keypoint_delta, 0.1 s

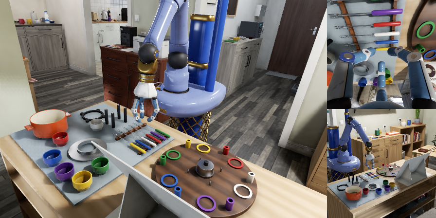R -59 400 739, -5 99 -11, 30 -9 -95, 31, tips 0 -24 147, 21 12 146, -20 12 146. Base. Camera 531, 2 44 90, 100 -6 0

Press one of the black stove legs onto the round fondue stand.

R453500530506499506501503513t500501499i499500500m501500500
